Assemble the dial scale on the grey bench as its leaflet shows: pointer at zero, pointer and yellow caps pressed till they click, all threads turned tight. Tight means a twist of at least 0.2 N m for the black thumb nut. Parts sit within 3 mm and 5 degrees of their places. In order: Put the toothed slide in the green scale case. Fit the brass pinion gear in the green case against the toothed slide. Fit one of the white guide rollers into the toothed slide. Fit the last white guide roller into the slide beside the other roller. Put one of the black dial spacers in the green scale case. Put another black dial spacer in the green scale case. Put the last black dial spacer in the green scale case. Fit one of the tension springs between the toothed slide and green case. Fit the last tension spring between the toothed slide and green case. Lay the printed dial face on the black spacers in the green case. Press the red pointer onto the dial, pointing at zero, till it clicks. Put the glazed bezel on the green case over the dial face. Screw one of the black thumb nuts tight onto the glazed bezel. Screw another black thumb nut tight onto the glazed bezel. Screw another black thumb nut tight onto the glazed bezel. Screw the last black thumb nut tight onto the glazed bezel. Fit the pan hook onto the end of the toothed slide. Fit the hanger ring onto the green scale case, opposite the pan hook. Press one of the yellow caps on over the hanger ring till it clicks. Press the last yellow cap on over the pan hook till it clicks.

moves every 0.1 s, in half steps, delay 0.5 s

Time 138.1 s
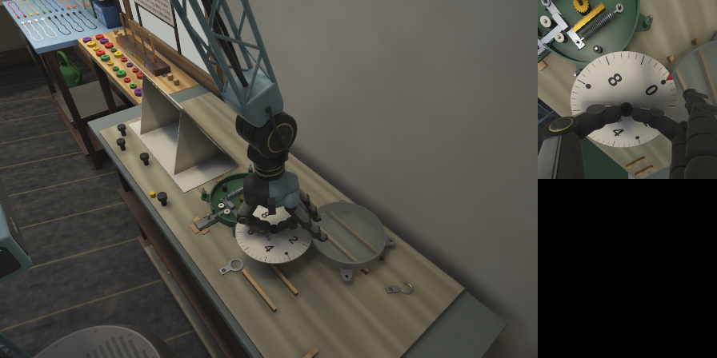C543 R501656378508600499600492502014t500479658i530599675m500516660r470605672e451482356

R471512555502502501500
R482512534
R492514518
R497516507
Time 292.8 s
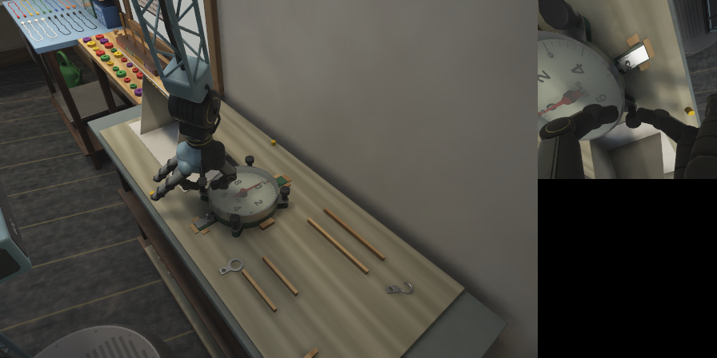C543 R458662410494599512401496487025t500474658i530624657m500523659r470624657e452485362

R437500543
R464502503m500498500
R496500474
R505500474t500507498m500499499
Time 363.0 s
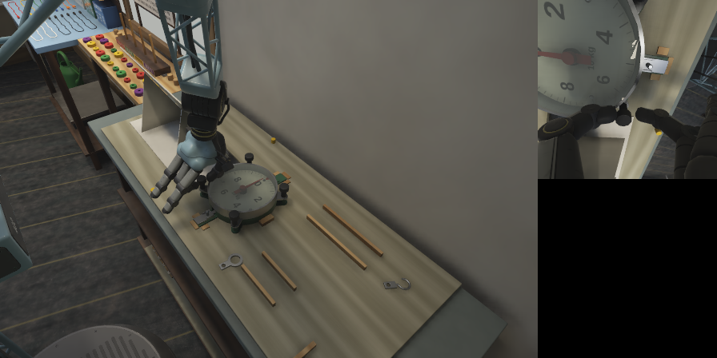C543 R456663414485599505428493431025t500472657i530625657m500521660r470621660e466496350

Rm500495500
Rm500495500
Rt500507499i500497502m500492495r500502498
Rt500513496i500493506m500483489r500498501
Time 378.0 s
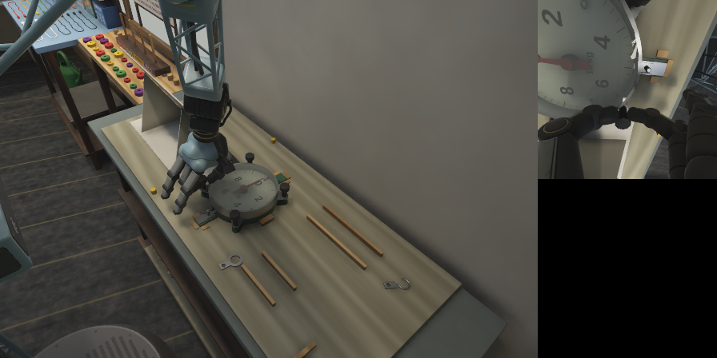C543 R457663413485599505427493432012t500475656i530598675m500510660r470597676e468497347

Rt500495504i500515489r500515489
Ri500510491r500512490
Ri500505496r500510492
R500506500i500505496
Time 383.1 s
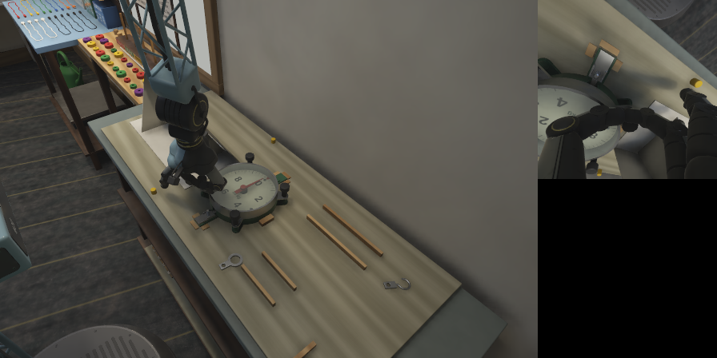C543 R454664413499599516409492541000t500486654i530595677m500502657r470595677e446484372

Rt500509495m500483486
Rt500508495m500484487
R502500505t500507496i500501499m500486488r500501499
R502498505t500500498i500510494m500498494r500510494
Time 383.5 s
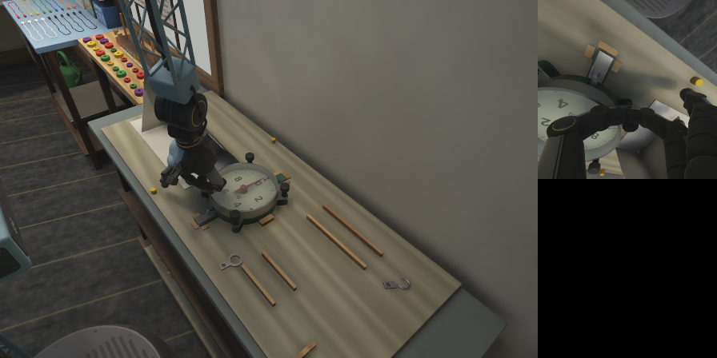C543 R454664412499599516409492541000t500486654i530595677m500502657r470595677e446484372

R503496503t500489503i500523486m500516501r500523486
Rt500483505i500522486m500526504r500522486
R500496504i500517489m500526505r500517489
Rt500489503i500510492m500521504r500511492
Rt500493503i500507494m500507501r500508494
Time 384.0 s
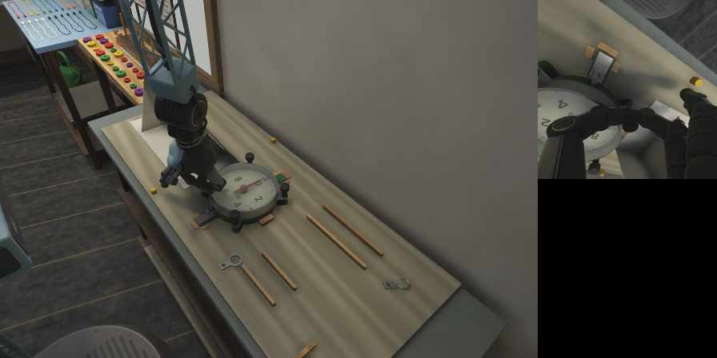C543 R454664413499599516409492541000t500485653i530596675m500503657r470596675e446484372

Rt500496503i500505496m500499500
Rt500498504m500496500
Rt500499504m500496500
Rt500500504
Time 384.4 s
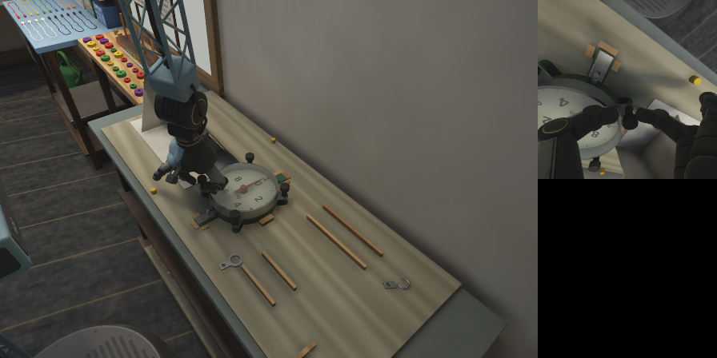C543 R454663413499599516409492541032t500473656i530620661m500528660r470621660e446483371

Rm500498500
Rt500500504
R499508502502488501500t500500503
R502510505501456503500m500499500
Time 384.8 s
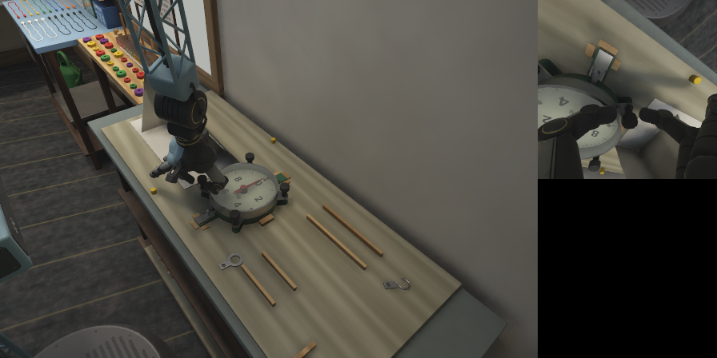C543 R455663413499599516409493541031t500472657i530625656m500527660r470625657e445483371

R505512509499424502500t500500503
R505512509501408503500
R505510509501402503500t500496504m500499500
R504508506501400503500t500493505e577556424
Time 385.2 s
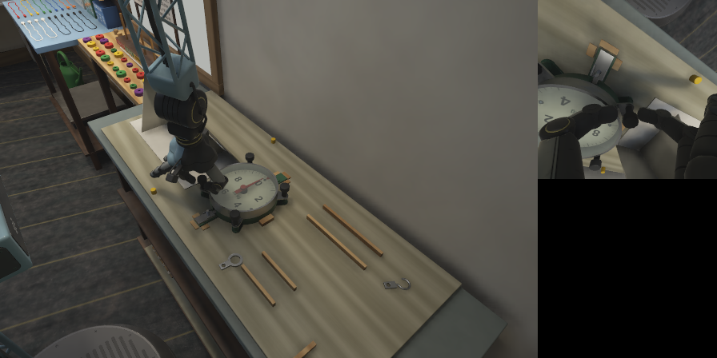C543 R455662413499599516408493539028t500474658i530625657m500525660r470625657e446483371

R502510510501396503500t500492505e566560439
R498510510501418503500t500495502m500497500e550552458
R495508513501456503500m500495500e529534482
Rt500496502m500495500e513516501
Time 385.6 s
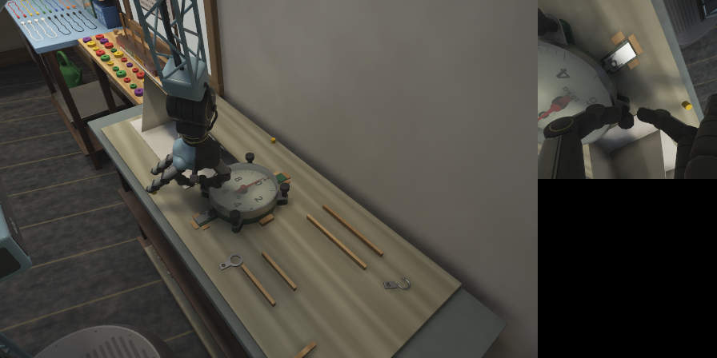C543 R455663413490599512402493480022t500479657i530625657m500525660r470625657e459489357

R488506514m500495500
Rm500495500
Rm500495500
R488506512m500495500
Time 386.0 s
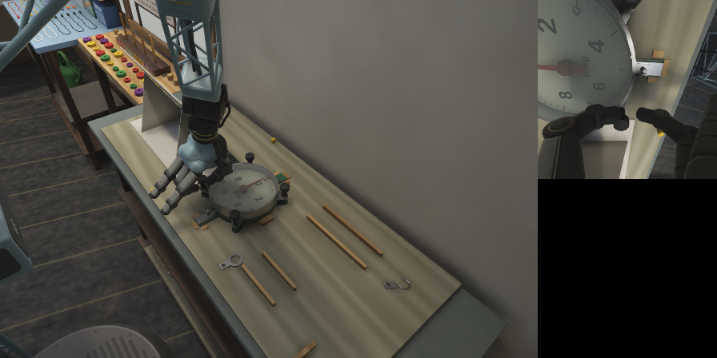C543 R457663412485599505427493432020t500479656i530625657m500522660r470625657e468497347

Rm500495500
Rm500495500
Rm500495500
Rt500498503m500498499
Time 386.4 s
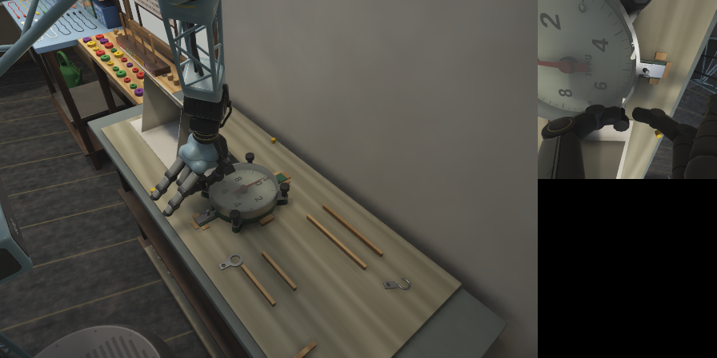C543 R457663412485599505427492432013t500479655i530625657m500516660r470625657e468497347

Rt500502502i500498502m500494497r500499501
Rt500508499i500495504m500487491r500496504
Rt500512496i500492506m500479486r500492507
Rt500514495i500493506m500481487r500491507
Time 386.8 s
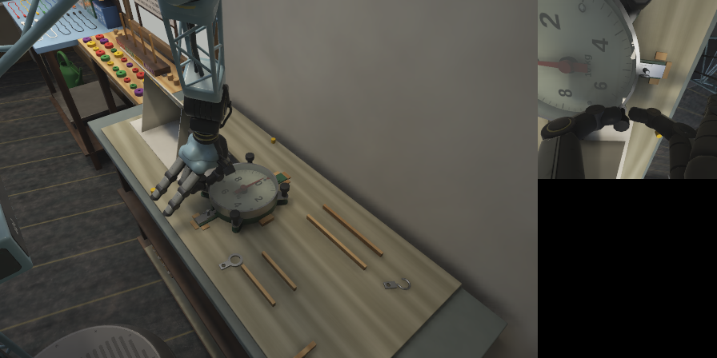C543 R457663412485599505427492432008t500479654i530625657m500510660r470625657e468498346

Ri500492506m500484490r500492507
Rt500513495i500492506r500492506
Rt500514495i500492506m500484490r500492505
Ri500492505r500492505
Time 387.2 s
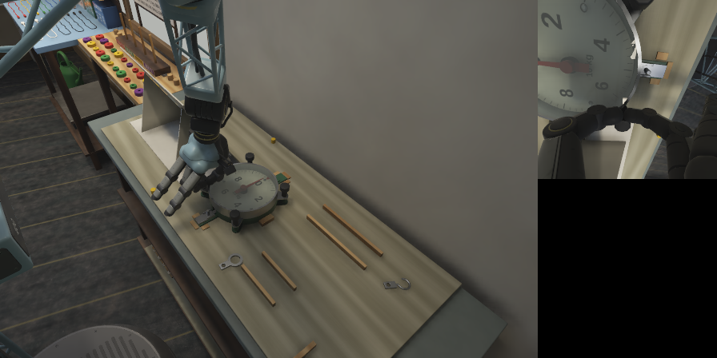C543 R457663413485599505427492432000t500482654i530620661m500501655r470621660e468498346

Ri500492505r500494504
Ri500495503m500483489r500493504
Rt500514494i500494503
R482506508r500496502
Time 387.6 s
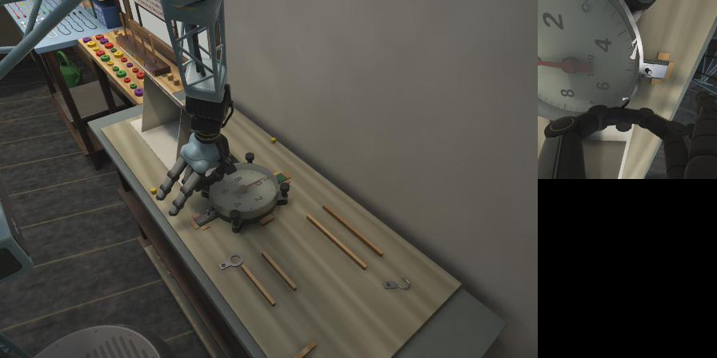C543 R458663413485599505427492432000t500483654i530611668m500500656r470611668e468498346

Ri500496502r500497502
Ri500496502r500497501
R482508508i500496502
hold
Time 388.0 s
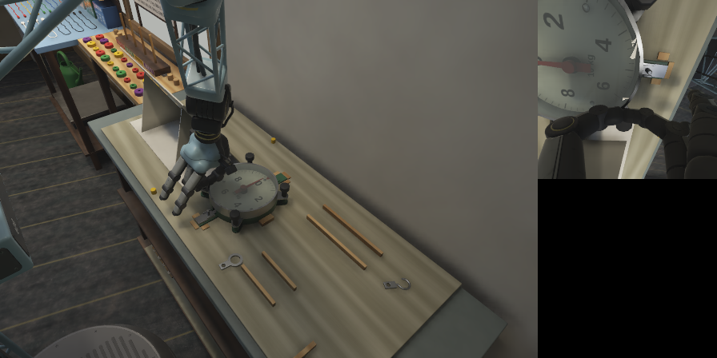C543 R458663413485599505427492432000t500484655i530604672m500501656r470602673e468498346

Ri500497501r500497501
Rr500496501
Ri500498501
hold
R482506508t500512495i500502499m500487490r500503499
R482502508t500504499i500514492m500501497r500512494
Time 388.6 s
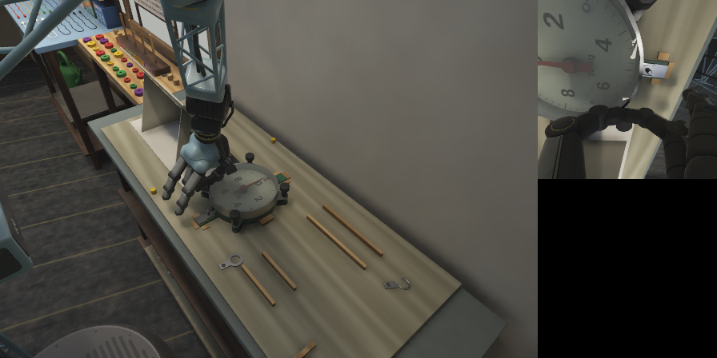C543 R458663413485599505427492432000t500484655i530595676m500501656r470595676e468498346

Rt500494502i500522487m500517503r500522488
Rt500490503i500518489m500523504r500521487
Rt500489503i500516489r500516489
Rt500489504i500511491r500512491
R488502514t500489506
Rt500489506
Ri500504496
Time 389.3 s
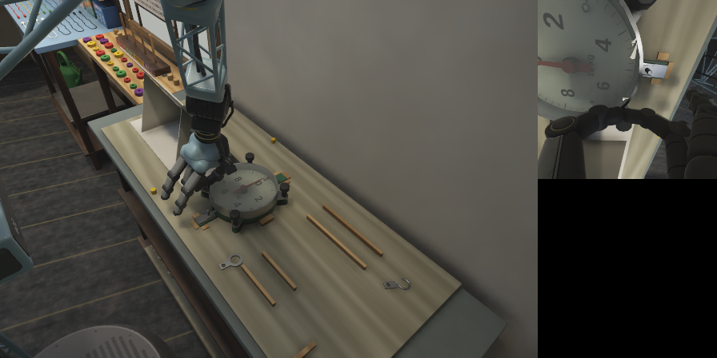C543 R457663413485599505427492432003t500482655i530611668m500509657r470609668e468498346

Rt500489506
Rt500489507
Rt500488507
Rt500488507
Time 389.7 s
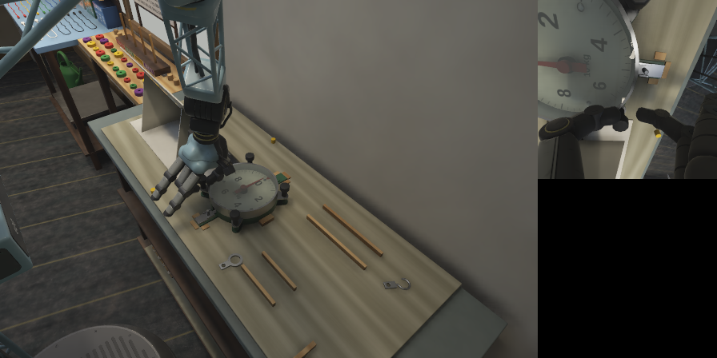C543 R457663412484599505427492432023t500477654i530622660m500524660r470624657e468498346

R492506518t500488507
R492508518500496500500t500488508
R490510518t500498504i500503497m500497500
Rt500502503m500495500
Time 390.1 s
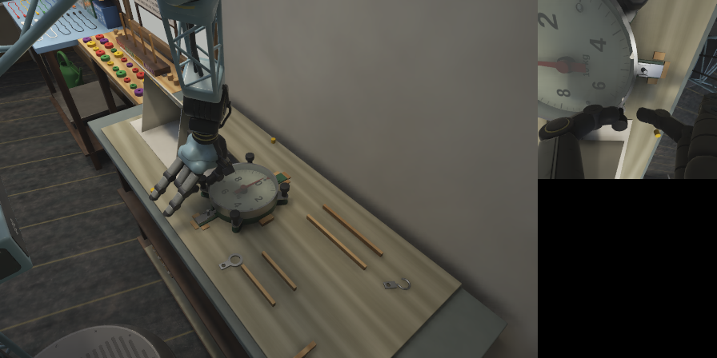C543 R456663412485599505427492432025t500476655i530622660m500524660r470625657e468497346

Rt500502502
R488508514499496502500m500495500
R486508512t500500503m500495500
Rt500500503m500495500
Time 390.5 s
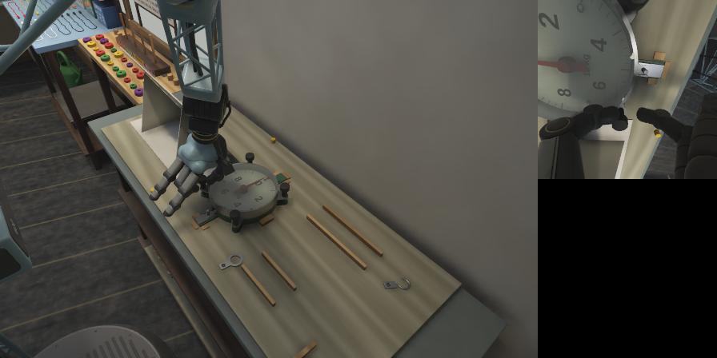C543 R457663412485599505427493432024t500477656i530622660m500524660r470625657e468497347

Rt500501503m500495500
Rt500501503m500495500
Rt500501503m500495500
Rt500502503m500495500
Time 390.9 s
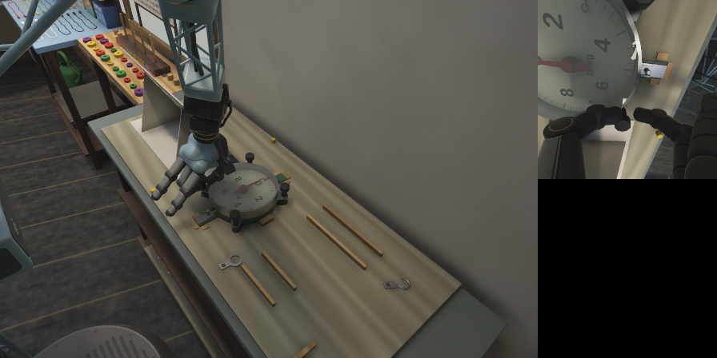C543 R457663413486599505427493432014t500480655i530621661m500518660r470625657e468497347

Rm500495500
Rt500502502m500496500
Rt500502502
Rt500502502
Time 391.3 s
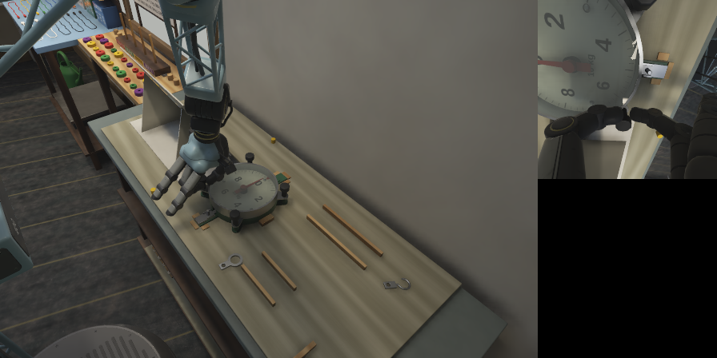C543 R458663413485599505427493432006t500482655i530621661m500512660r470625657e468498347

Rt500503502
hold
hold
Rt500503502
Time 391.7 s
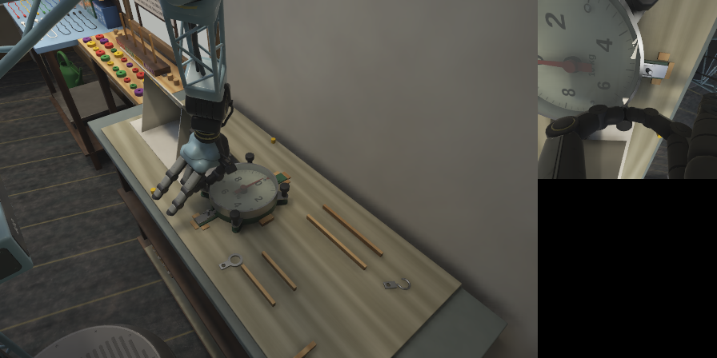C543 R458663413485599505427493432000t500483655i530621661m500507660r470625657e468498346

R480510507
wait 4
Rt500501501i500503497m500495497r500499501
Rt500506498i500500499m500486491r500496504
Rt500512494i500497503m500479485r500493506
R480510507t500514494i500494505m500479485r500492507
Ri500494504m500481486r500492506
Ri500493505r500492506
Rt500511496i500497502m500485489r500496503
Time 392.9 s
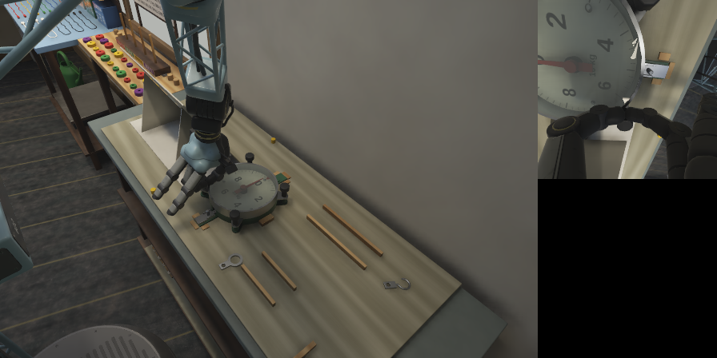C543 R458663413485599505427493432000t500484655i530619662m500504658r470624658e468498346

R481504505t500503499i500505496m500499496r500504497
R481502505t500493503i500511491m500516501r500510492
Rt500489503i500511491m500522502r500510492
Rt500489504i500510492m500519503r500508493
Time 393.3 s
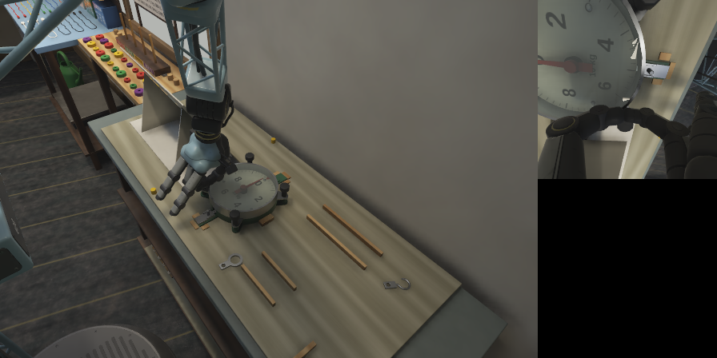C543 R458663413485599505427493432000t500485654i530611668m500502657r470614666e468498346

R485504511t500489504
Rt500489505
Rt500489506r500503497
Rt500489507
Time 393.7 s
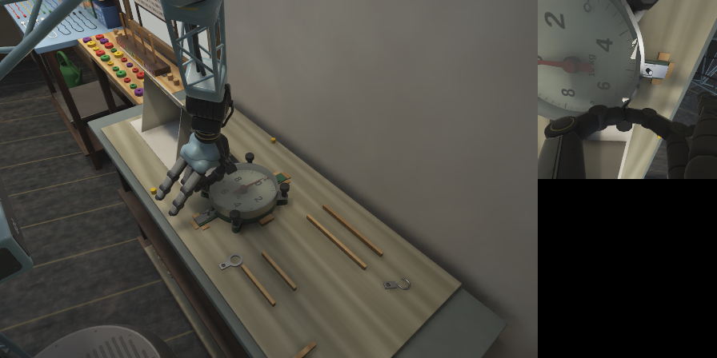C543 R457663413485599505428492431008t500481655i530619661m500513658r470620661e468498346

Rt500489507
Rt500489507
Rt500488507
Rt500488508
